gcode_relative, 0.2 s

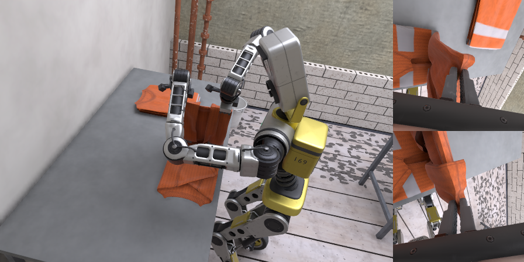R 291 -66 1075, 13 -50 -86, 21 -83 52, 7. L 475 -20 1074, 13 -50 -86, 21 -83 52, 7. Base. Camera 27 940 1778, 28 -72 -63, -90 -43 10

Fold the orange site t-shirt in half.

T1 G91 G1 X-4.6 Y17.0 Z-16.9 A2.2 B0.5 C0.0 S6.4
T2 G91 G1 X-4.3 Y17.9 Z-17.0 A2.6 B0.8 C0.0 S6.0
